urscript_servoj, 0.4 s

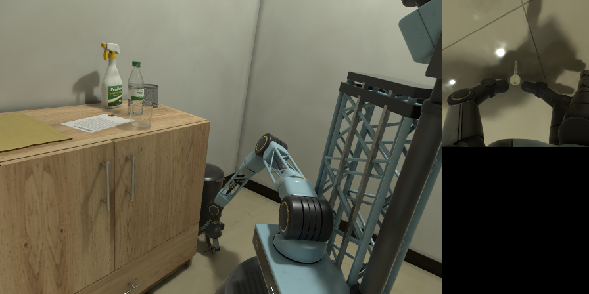R joints 95 81 27 89 -71 28 49, 233 -635 18, -1 -2 -100, 31 -95 1, 22, tips 0 -24 158, 30 124 157, 0 21 160, -30 125 157. Torso joints 13. Camera 470 762 1150, -15 -93 -34, -99 11 12
servoj([1.6538, 1.4127, 0.4655, 1.5531, -1.2333, 0.4950, 0.8617])
rq_move(219)
set_thumb([0.000, -0.024, 0.158])
set_index([0.030, 0.124, 0.157])
set_middle([0.000, 0.021, 0.160])
set_ring([-0.030, 0.125, 0.157])
set_torso([0.013])

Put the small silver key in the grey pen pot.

servoj([1.6587, 1.4354, 0.4695, 1.5291, -1.2214, 0.4975, 0.8365])
set_index([0.030, 0.124, 0.158])
set_ring([-0.030, 0.125, 0.156])
